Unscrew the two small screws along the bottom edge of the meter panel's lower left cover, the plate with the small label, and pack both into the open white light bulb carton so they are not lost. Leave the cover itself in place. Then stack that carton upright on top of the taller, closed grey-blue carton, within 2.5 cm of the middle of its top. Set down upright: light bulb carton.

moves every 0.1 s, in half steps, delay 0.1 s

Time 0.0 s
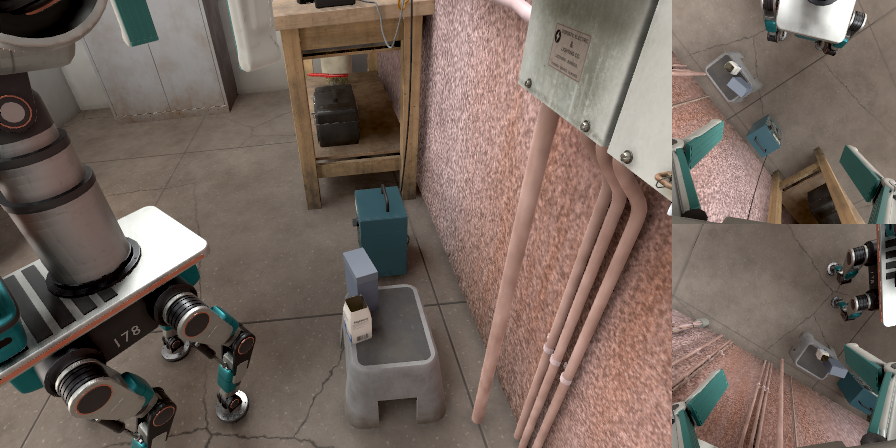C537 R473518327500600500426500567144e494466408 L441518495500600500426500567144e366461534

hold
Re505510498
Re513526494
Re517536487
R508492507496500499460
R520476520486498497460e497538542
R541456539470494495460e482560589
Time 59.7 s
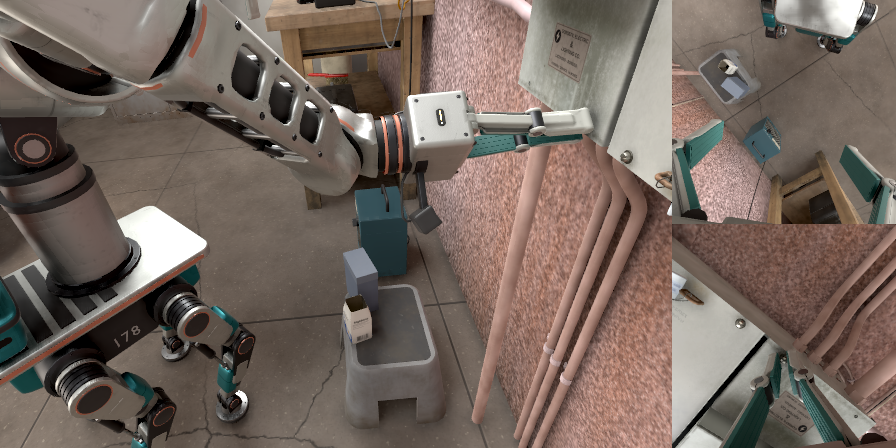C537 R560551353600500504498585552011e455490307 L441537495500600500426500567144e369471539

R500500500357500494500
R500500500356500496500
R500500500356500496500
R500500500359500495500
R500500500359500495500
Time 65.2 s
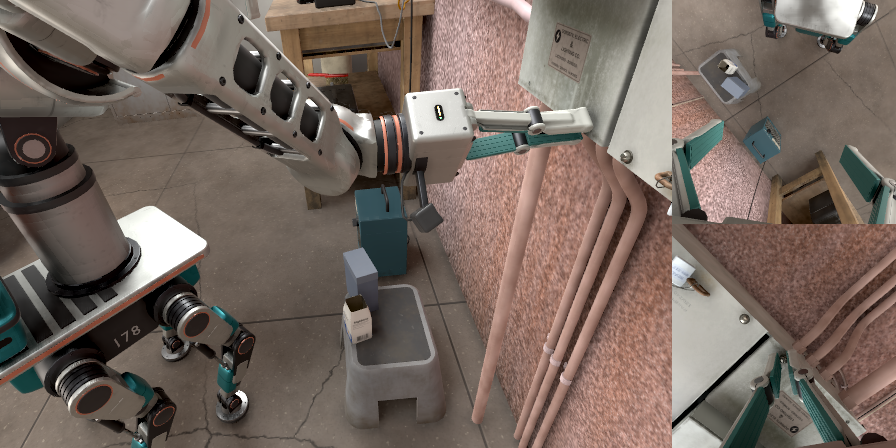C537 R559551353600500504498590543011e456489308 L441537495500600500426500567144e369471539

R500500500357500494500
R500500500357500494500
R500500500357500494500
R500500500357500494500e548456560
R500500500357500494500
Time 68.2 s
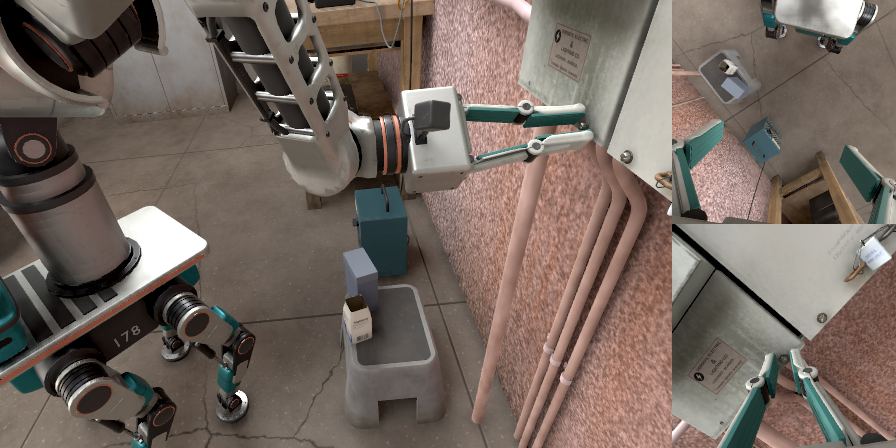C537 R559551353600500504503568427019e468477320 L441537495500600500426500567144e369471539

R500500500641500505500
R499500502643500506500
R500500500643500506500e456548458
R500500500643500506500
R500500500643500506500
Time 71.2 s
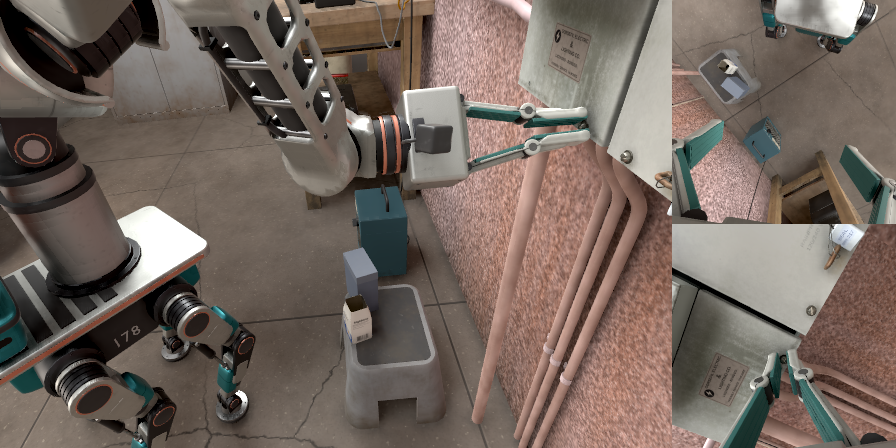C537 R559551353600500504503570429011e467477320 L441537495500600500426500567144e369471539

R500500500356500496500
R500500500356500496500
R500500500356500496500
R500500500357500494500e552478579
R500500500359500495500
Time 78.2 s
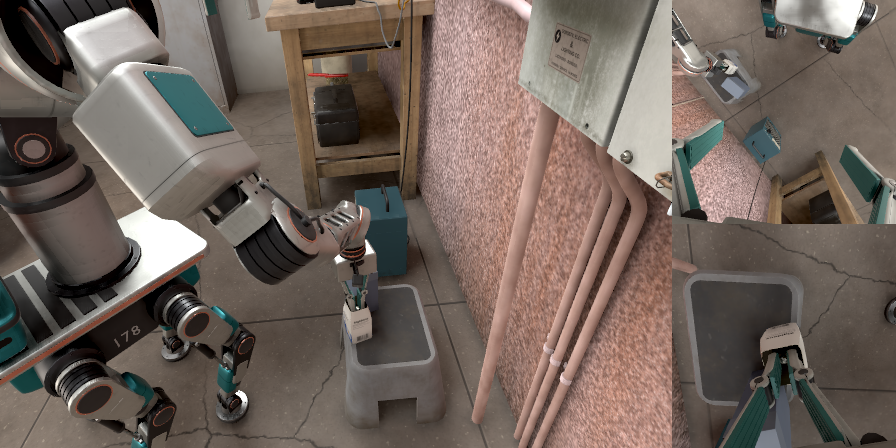C537 R497699428500600500405500470011e472590360 L441537495500600500426500567144e369471539

R499500502500500500506
hold
hold
R500500500
hold
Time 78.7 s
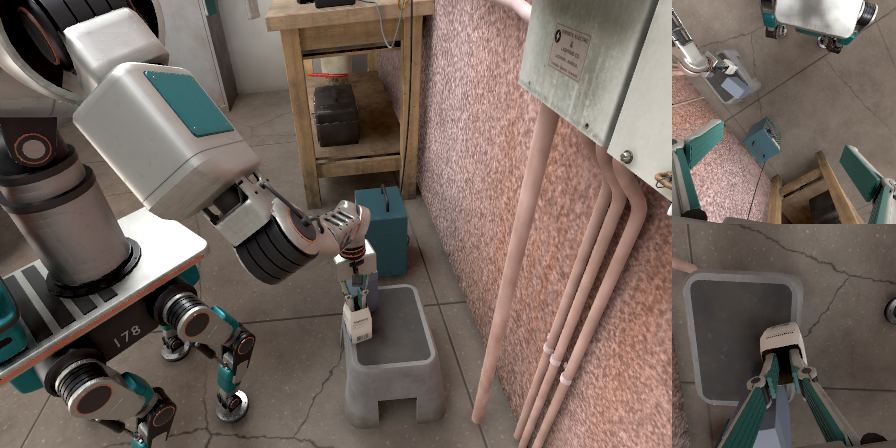C537 R497699429500600500405500470017e472590361 L441537495500600500426500567144e369471539

R500494500
R500488500
R500476500
R500464500
R500460500
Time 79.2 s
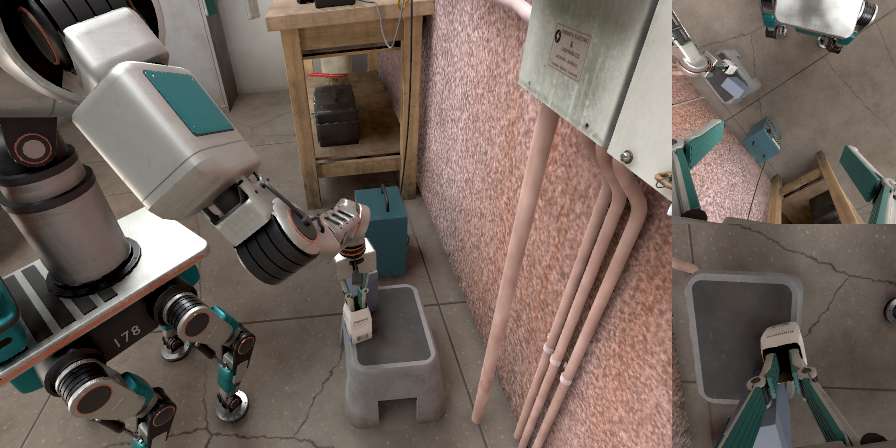C537 R497697429500600500405500470017e473589360 L441537495500600500426500567144e369471539

R500462500
R500472500
R500484500
hold
hold
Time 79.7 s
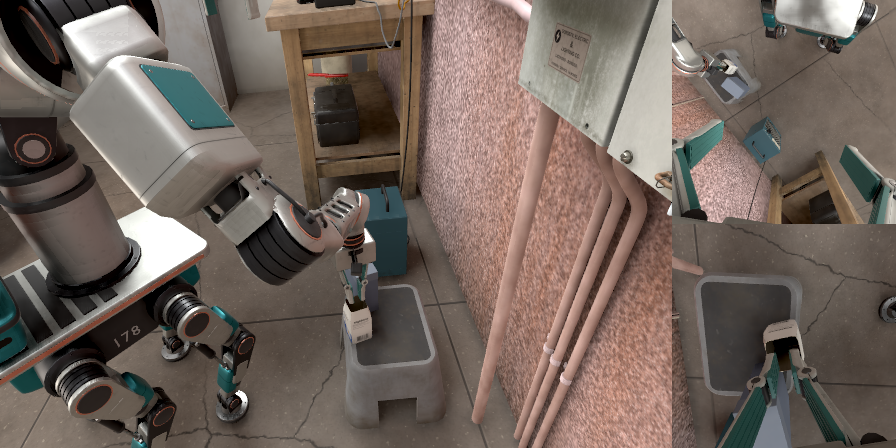C537 R497690429500600500405500470017e475586357 L441537495500600500426500567144e369471539

hold
R500500500500500500540
R500500500500500500540
R500500500500500500540
R500500500500500500540
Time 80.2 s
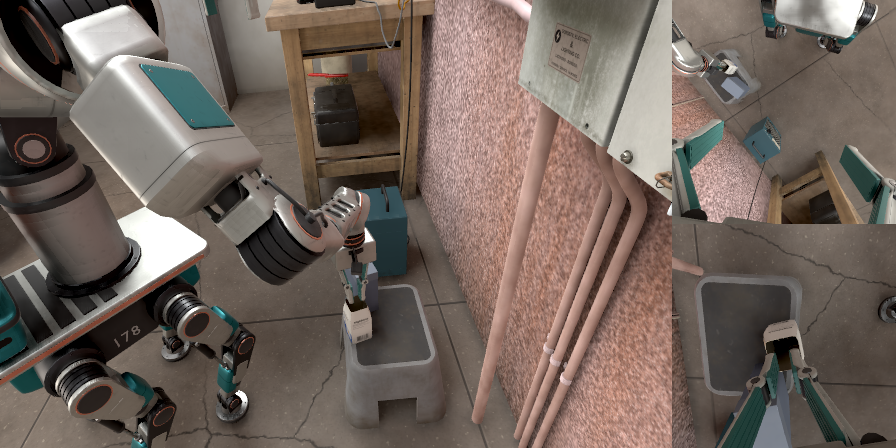C537 R497690429500600500405500470024e475586357 L441537495500600500426500567144e369471539

R500500500500500500538
hold
hold
hold
R500510500
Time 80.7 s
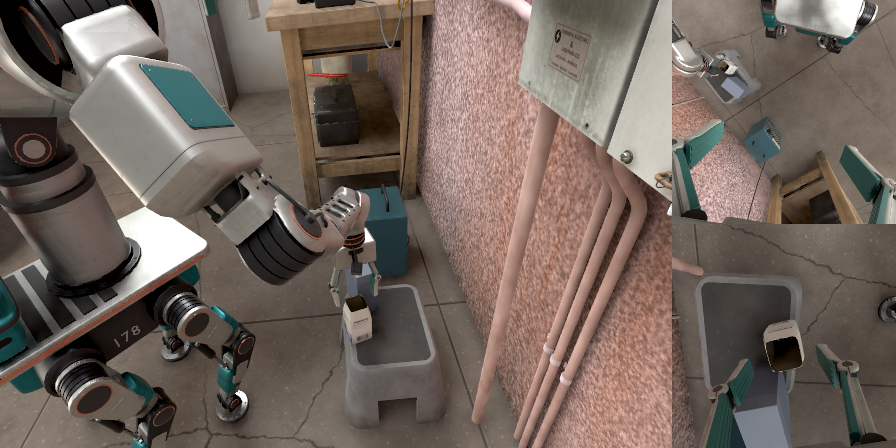C537 R497690429500600500405500470086e475586357 L441537495500600500426500567144e369471539

R500528500
R500554500
R500582500500502500500
R499592502
R497588501500502500500
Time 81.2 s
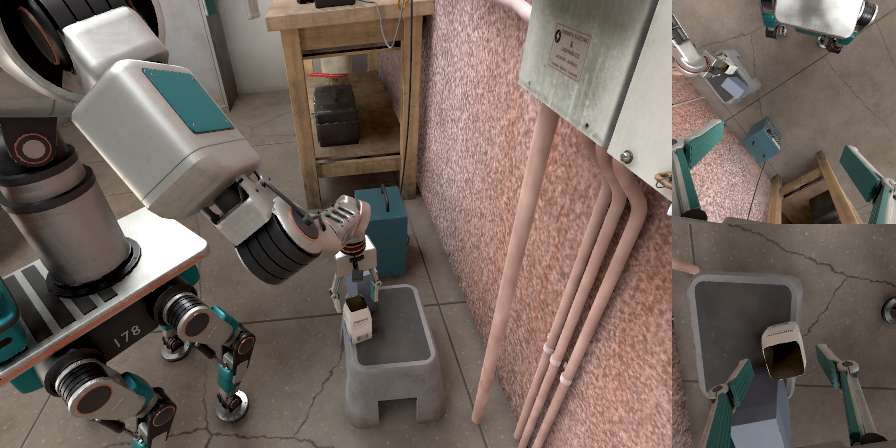C537 R497697429500600500405500470086e473589360 L441537495500600500426500567144e369471539

R500570500
R500552500
R500532500
R498518499
hold
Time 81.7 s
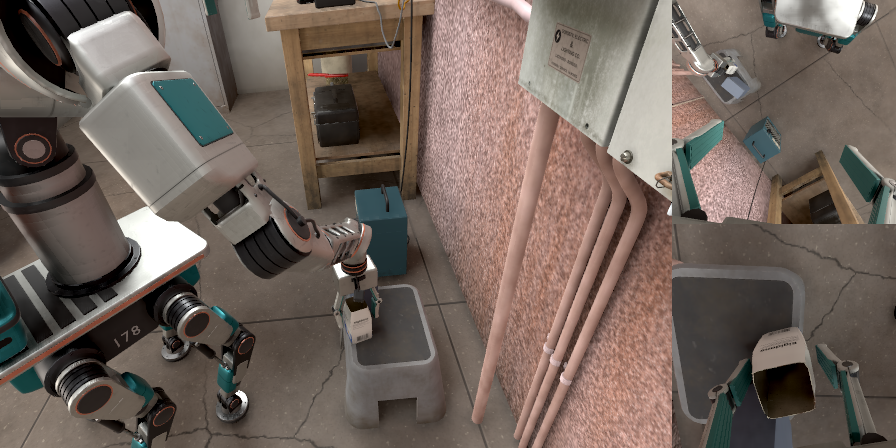C537 R497712429499600500404499471086e469595369 L441537495500600500426500567144e369471539

hold
R500500500
R500500500500502500500
hold
hold
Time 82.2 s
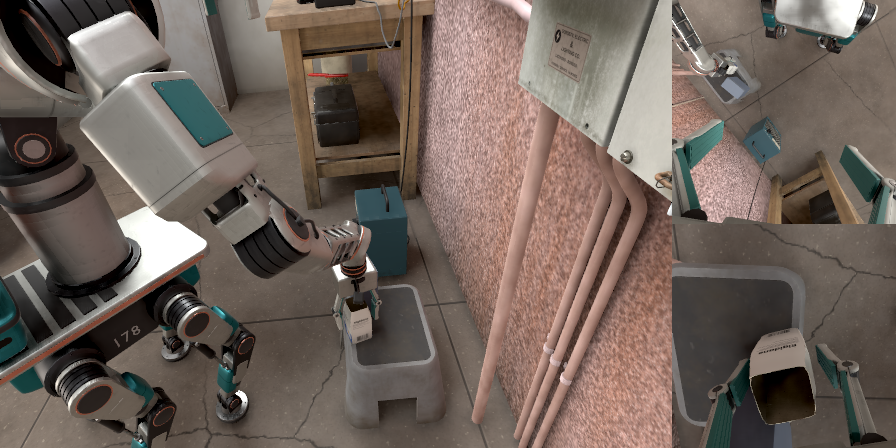C537 R497712429500600500404500471086e468595369 L441537495500600500426500567144e369471539

R500500500500500500474
hold
hold
hold
hold
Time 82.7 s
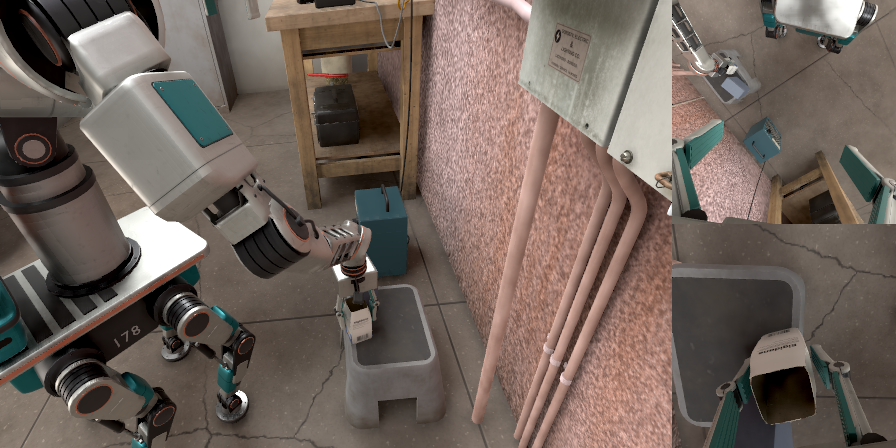C537 R497712429500600500404500472062e468595369 L441537495500600500426500567144e369471539

hold
R500500500500500500497
hold
hold
R500476500
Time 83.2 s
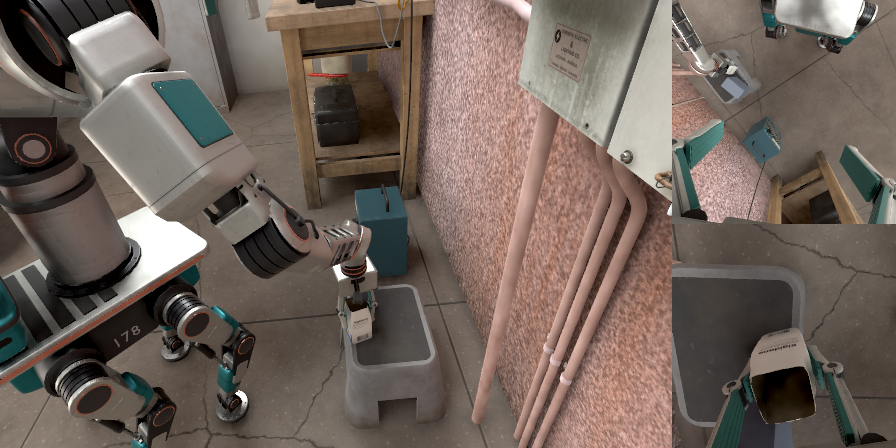C537 R497712429500600500404500472062e468595369 L441537495500600500426500567144e369471539

R500450500
R500412500
R500386500
R500370500
R500364500
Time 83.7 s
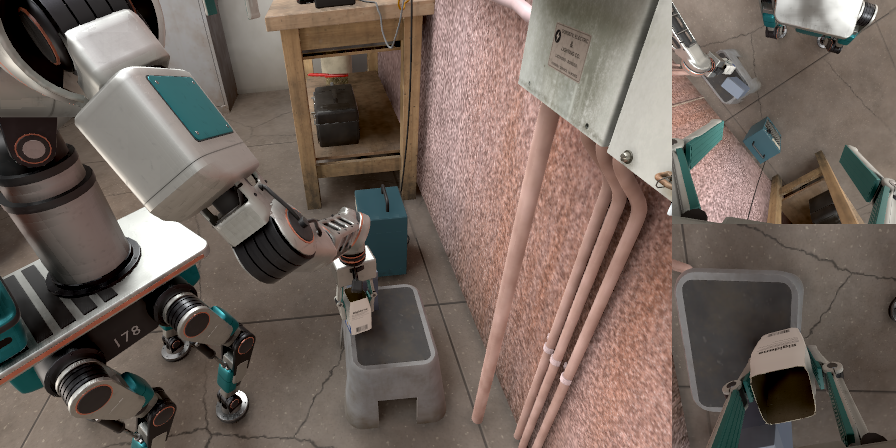C537 R497701429500600500404500472062e471591362 L441537495500600500426500567144e369471539

R501362503
R502364511
R504386540
R508414576499498502500
R513452609
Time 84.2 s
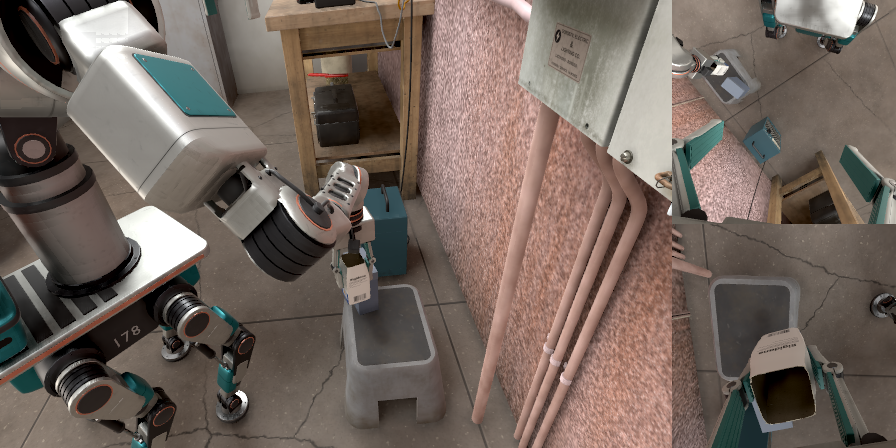C537 R497673431500600500404500472062e479580353 L441537495500600500426500567144e369471539

R516482625e502544616
R513502620498498499500
R513512605
R509518574501498498500
R506524547
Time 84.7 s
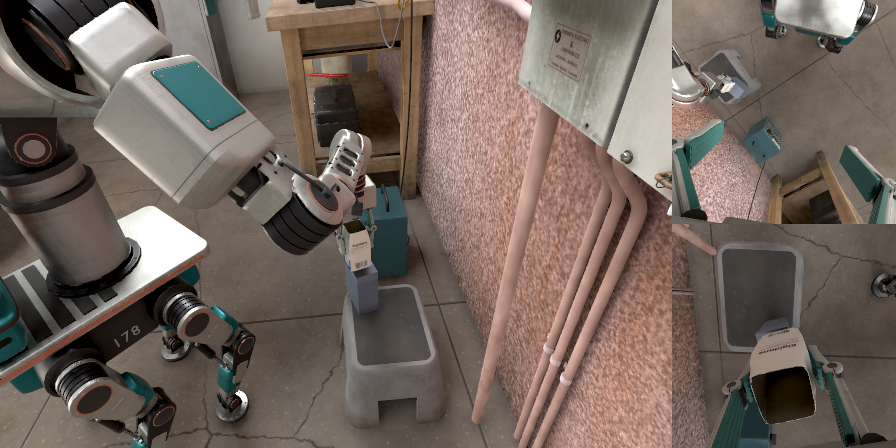C537 R499668454500600499404499470062e481587373 L441537495500600500426500567144e369471539

R502520522
hold
hold
hold
hold
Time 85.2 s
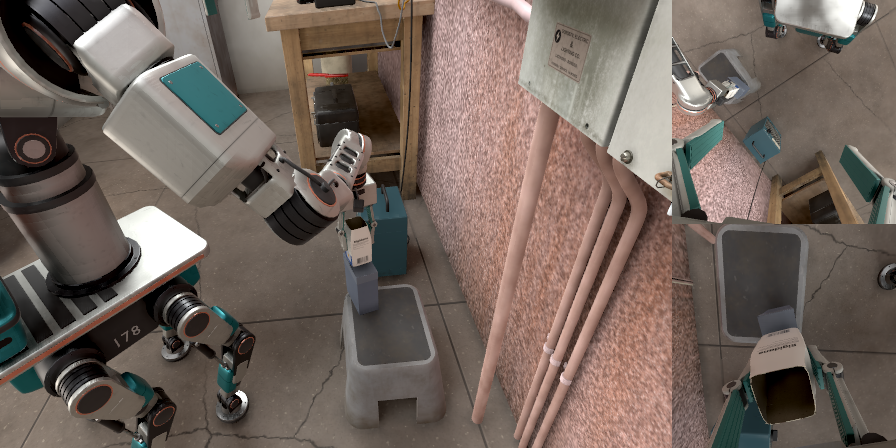C537 R500671460500600500405500470062e479589380 L441537495500600500426500567144e369471539

hold
hold
R501504498
R501508498
R501510498
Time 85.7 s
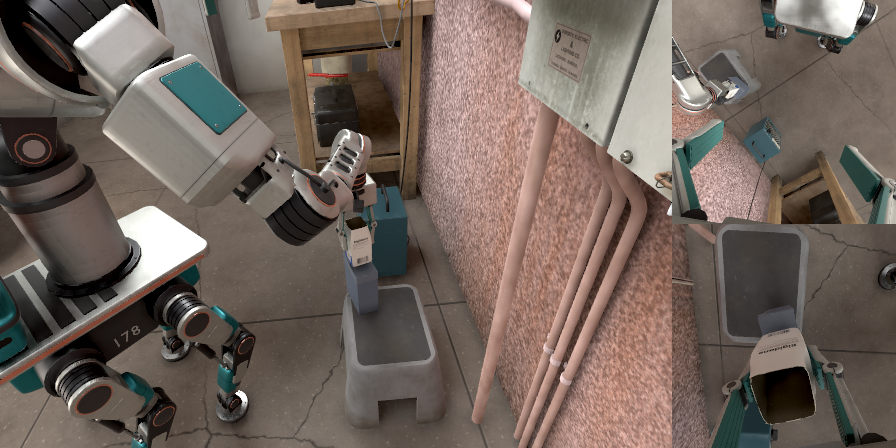C537 R500671460500600500405500470062e479589380 L441537495500600500426500567144e369471539

R501512498
R501512498
R500512500
R500512500
R499510502
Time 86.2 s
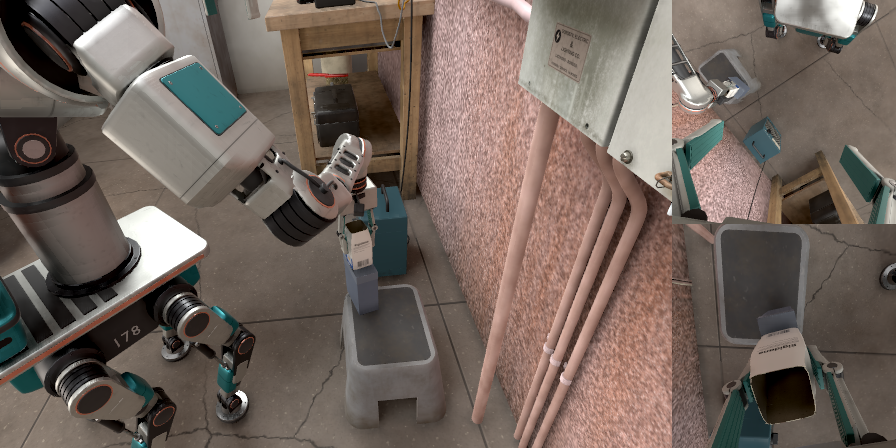C537 R500674459500600500405500470062e479589380 L441537495500600500426500567144e369471539

R500512500
R500512500
R500500500
hold
R500494500
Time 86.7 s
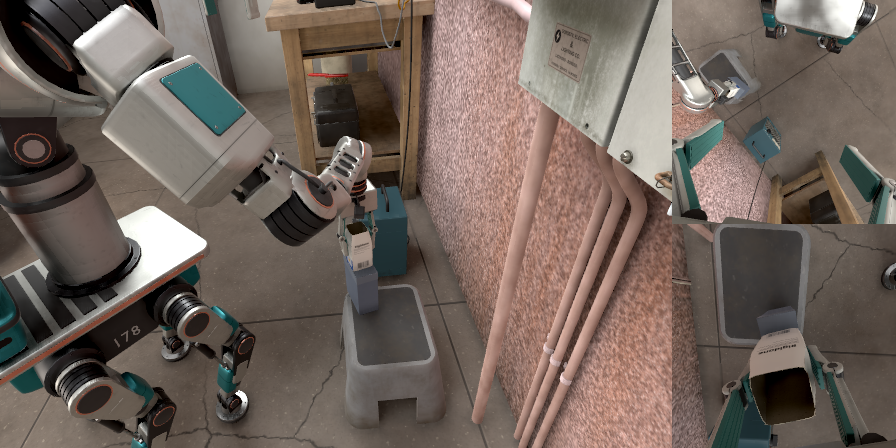C537 R500675459500600500405500470062e478590380 L441537495500600500426500567144e369471539

hold
hold
hold
R500500500500500500524
hold
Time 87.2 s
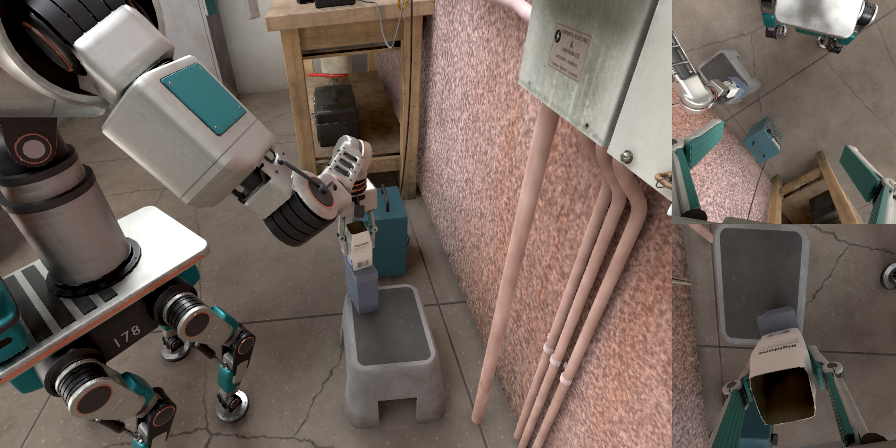C537 R500675459500600500405500470062e478589380 L441537495500600500426500567144e369471539

hold
hold
hold
hold
R500492500
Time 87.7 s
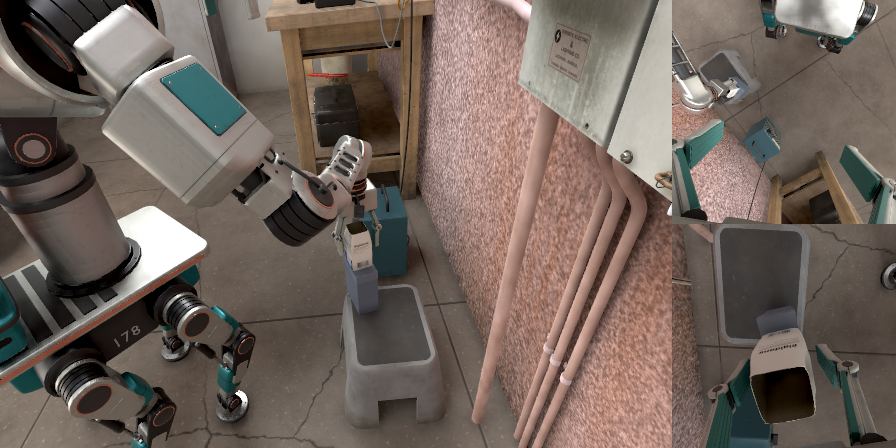C537 R500675459500600500405500470086e478589380 L441537495500600500426500567144e369471539

R500480500
R500458500
R500434500
R500414500
R500402500
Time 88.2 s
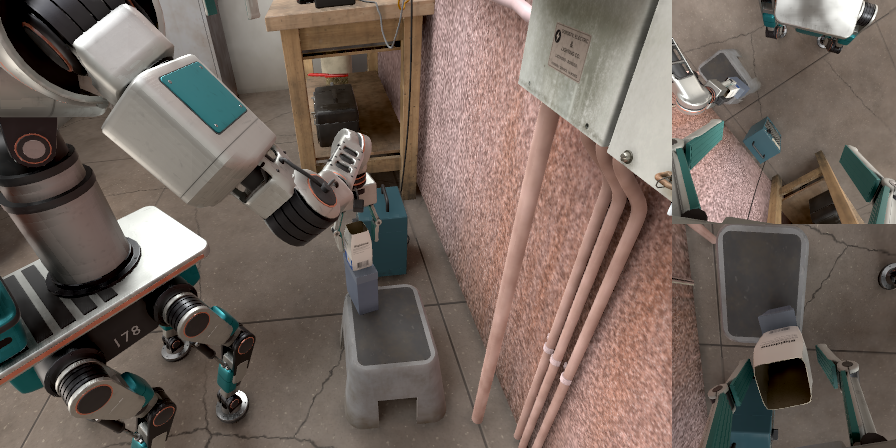C537 R500669459500600500405500470086e480588379 L441537495500600500426500567144e369471539

R500400500
R500402500
R502412501
R500428500
R500450500
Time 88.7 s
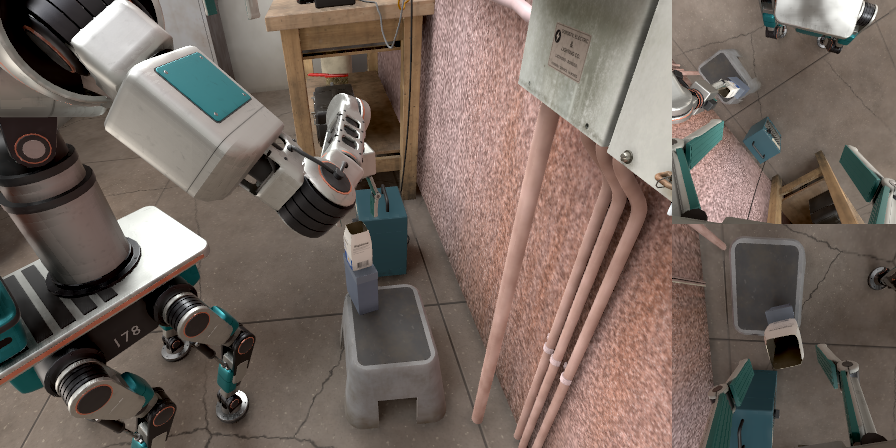C537 R500649459501600501405501470086e486581376 L441537495500600500426500567144e369471539

R498472499
hold
hold
hold
hold
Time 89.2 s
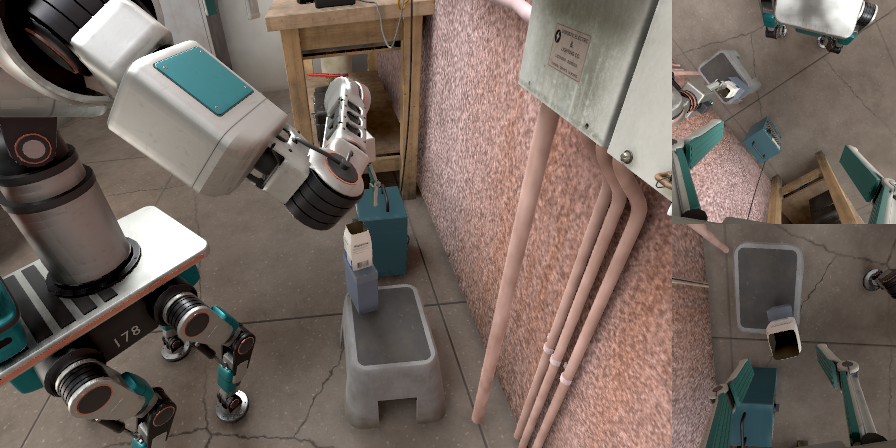C537 R500642459500600500405500470086e489579376 L441537495500600500426500567144e369471539

hold
hold
hold
hold
hold
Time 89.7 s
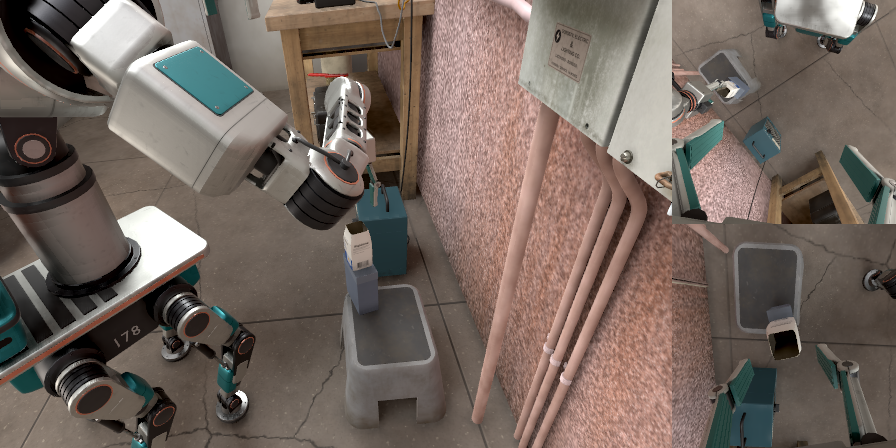C537 R500642459500600500405500470086e489579376 L441537495500600500426500567144e369471539

hold
hold
hold
hold
hold
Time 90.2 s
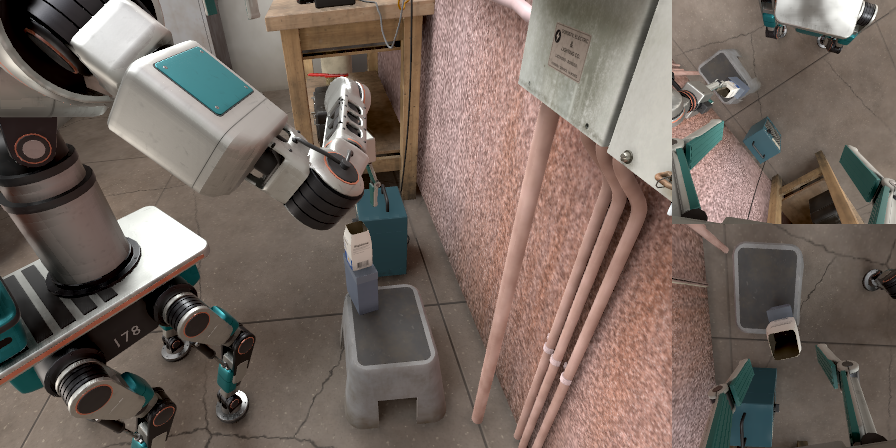C537 R500642459500600500405500470086e489579376 L441537495500600500426500567144e369471539

hold
hold
hold
hold
hold
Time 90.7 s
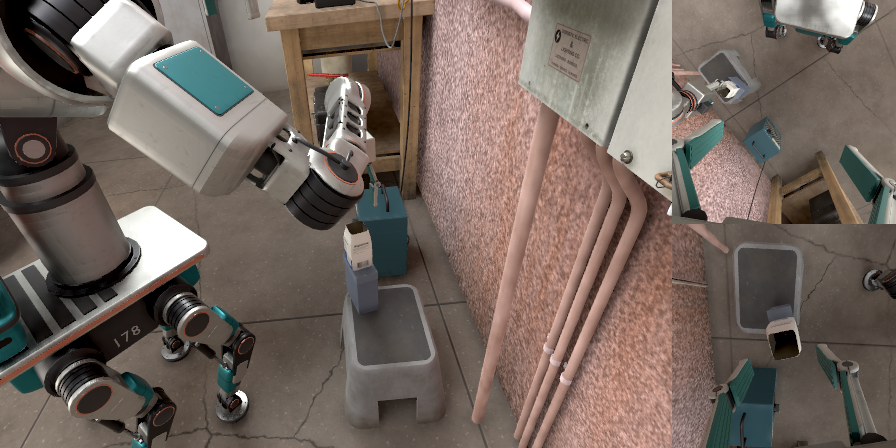C537 R500642459500600500405500470086e489579376 L441537495500600500426500567144e369471539

done
